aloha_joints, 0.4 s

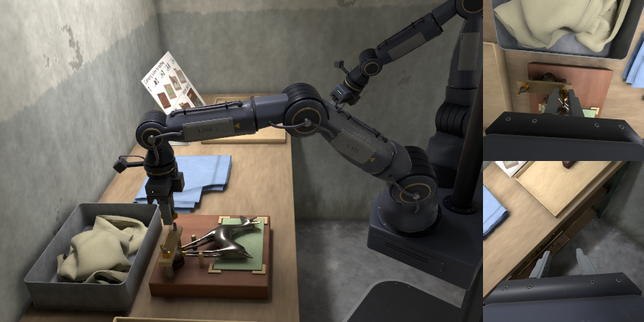R joints -64 16 -47 121 -26 24 42, 452 -107 156, 52 10 -85, -5 -99 -14, 50. L joints 36 40 -13 40 -6 87 -10, 452 633 150, -1 -1 -100, 59 -81 0, 17. Torso joints 443. Base. Camera -211 1105 731, 59 -65 -49, -76 -65 -5
[0.637, 0.695, -0.219, 0.697, -0.102, 1.519, -0.169, 0.16, -1.118, 0.286, -0.812, 2.108, -0.449, 0.421, 0.740, 0.46, 0.443, 0.000, 0.000, 0.000]

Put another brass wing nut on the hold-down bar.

[0.617, 0.652, -0.227, 0.791, -0.117, 1.464, -0.155, 0.00, -1.118, 0.286, -0.811, 2.108, -0.448, 0.421, 0.740, 0.46, 0.443, 0.000, 0.000, 0.000]
